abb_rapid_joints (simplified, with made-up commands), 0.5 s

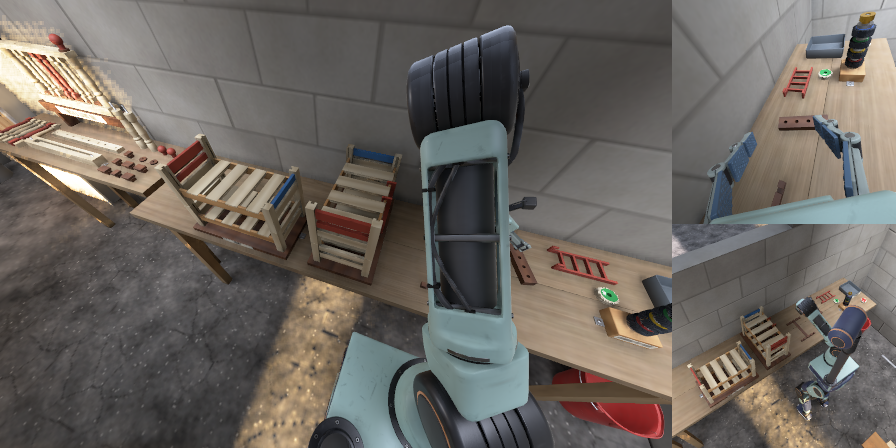R joints -34 42 -42 122 -91 20 154, 543 -198 164, 39 -68 -61, -87 -50 0, 98. Torso joints 406. Base. Camera -11 161 715, 57 21 -80, 35 -94 0
MoveAbsJ [-34.2,42.4,-41.6,122.1,-91.0,20.1,153.7], v10, fine, tool0;
g_MoveTo 97.8;
Set_torso [406.5];
Set_base [0.0,0.0,0.0];

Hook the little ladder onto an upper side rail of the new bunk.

MoveAbsJ [-14.9,55.8,-33.7,100.9,-69.7,26.5,137.2], v300, fine, tool0;
Set_base [0.0,0.1,0.0];
